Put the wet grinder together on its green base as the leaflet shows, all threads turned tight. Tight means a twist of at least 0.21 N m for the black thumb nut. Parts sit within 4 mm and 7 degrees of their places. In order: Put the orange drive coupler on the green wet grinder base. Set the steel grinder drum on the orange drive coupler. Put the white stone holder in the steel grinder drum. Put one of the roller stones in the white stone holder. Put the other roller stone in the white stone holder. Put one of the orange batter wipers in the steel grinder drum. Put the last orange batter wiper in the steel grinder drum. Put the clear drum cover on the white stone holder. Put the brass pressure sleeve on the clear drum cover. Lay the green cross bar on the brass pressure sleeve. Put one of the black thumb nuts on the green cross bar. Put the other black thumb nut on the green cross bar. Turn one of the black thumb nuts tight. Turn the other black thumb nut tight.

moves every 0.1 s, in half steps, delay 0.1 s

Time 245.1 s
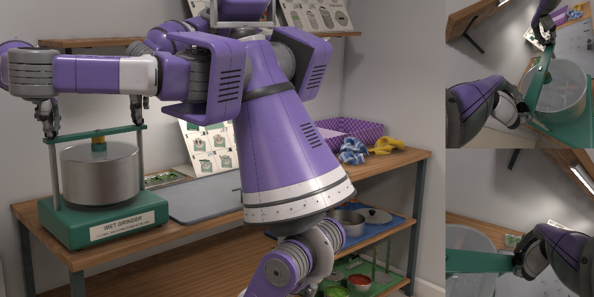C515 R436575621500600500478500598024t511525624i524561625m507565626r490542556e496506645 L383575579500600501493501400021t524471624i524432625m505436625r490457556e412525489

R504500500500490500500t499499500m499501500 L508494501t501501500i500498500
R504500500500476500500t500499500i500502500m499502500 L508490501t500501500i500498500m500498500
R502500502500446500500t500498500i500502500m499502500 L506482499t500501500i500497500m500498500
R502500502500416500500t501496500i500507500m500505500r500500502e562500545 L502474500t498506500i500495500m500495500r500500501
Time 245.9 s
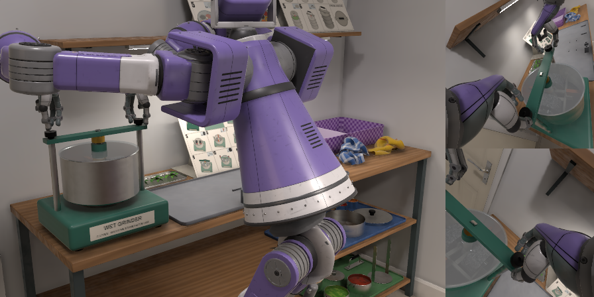C515 R437575622501600501415500553040t513518624i524573625m506573626r490540562e513507657 L385567579500600500491500400044t519482624i524423625m506423625r490459561e412523489

Lt497500500
Rt501501500 Lr500500502
Rr500500501 Lt499500500
hold
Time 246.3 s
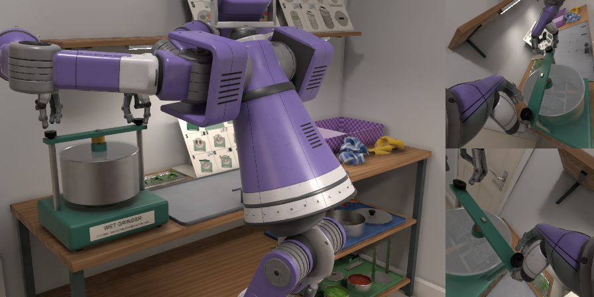C515 R436575621500600500413500549038t515520624i524573625m506573625r490540565e514507657 L384567579500600500491500400045t515483624i524423625m506423625r490460566e412523490

Rt500504500i500495500m500495500
R500500500
R500500500500502500500t500504500i500495500
Rt500499500i500494500m500495500
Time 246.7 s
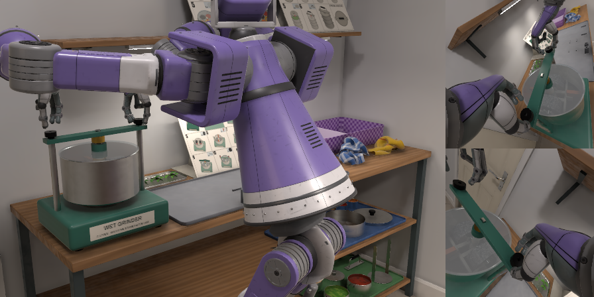C515 R436575621500600500413500550031t515522624i524568625m506568625r490540566e514507657 L385567579500600500491500400045t515483624i524423625m506423625r490460566e412523490

R500500500500504500500i500495500m500495500
R500500500500506500500i500494500m500495500
R500500500500518500500i500499500m500495500
R500500500500536500500t501507499i499496499m500497499
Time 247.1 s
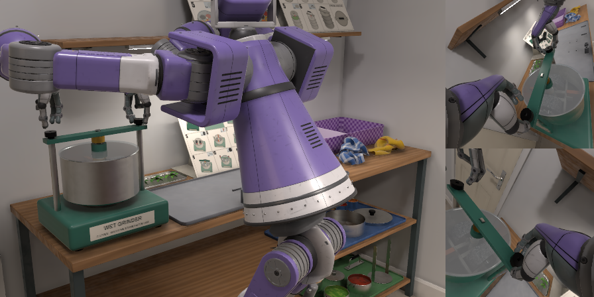C515 R436574622500600500416500555028t514521624i524564626m506564626r490540566e512507657 L384567579500600500491500400045t515483624i524423625m506423625r490460566e412523490

R502500498500550500500t502520496i498491497m500492497r500500497
R502500498500556500500t503531490i498485494m499487493e454490469
R500500500500556500500t504531490i498484494m499484492r500500497
R500500500500556500500t507531490i497483494m499482492r500500497
